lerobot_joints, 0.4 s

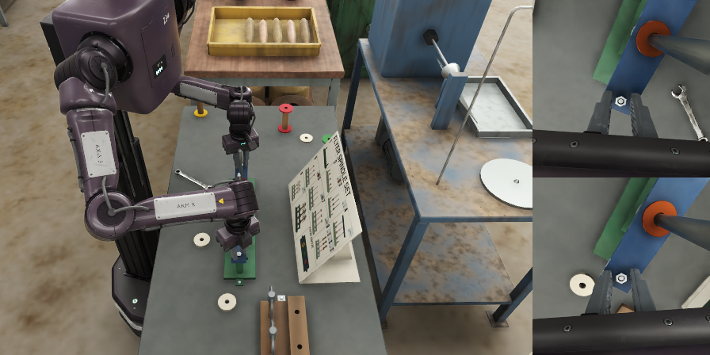R joints 35 48 -59 96 -77 -34 162, 399 -233 108, -1 0 -100, 61 79 0, 21. L joints -20 -3 -6 111 -70 -95 -158, 295 111 109, 0 0 -100, -80 -60 0, 21. Torso joints 871. Base. Camera 643 -887 1124, -18 68 -72, 96 27 2
{"right_j1.pos": 34.9, "right_j2.pos": 48.2, "right_j3.pos": -59.4, "right_j4.pos": 95.6, "right_j5.pos": -77.4, "right_j6.pos": -34.4, "right_j7.pos": 161.5, "right_grip.pos": 19, "left_j1.pos": -19.6, "left_j2.pos": -2.9, "left_j3.pos": -5.8, "left_j4.pos": 111.2, "left_j5.pos": -70.4, "left_j6.pos": -94.9, "left_j7.pos": -158.0, "left_grip.pos": 19, "t1.pos": 870.6, "forward.pos": 0.0, "left.pos": 0.0, "turn_left.pos": 0.0}

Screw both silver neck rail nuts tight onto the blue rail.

{"right_j1.pos": 38.9, "right_j2.pos": 49.5, "right_j3.pos": -65.3, "right_j4.pos": 96.0, "right_j5.pos": -74.6, "right_j6.pos": -32.3, "right_j7.pos": 114.8, "right_grip.pos": 19, "left_j1.pos": -22.2, "left_j2.pos": 1.5, "left_j3.pos": -10.3, "left_j4.pos": 113.6, "left_j5.pos": -51.7, "left_j6.pos": -93.0, "left_j7.pos": -123.9, "left_grip.pos": 19, "t1.pos": 870.6, "forward.pos": 0.0, "left.pos": 0.0, "turn_left.pos": 0.0}
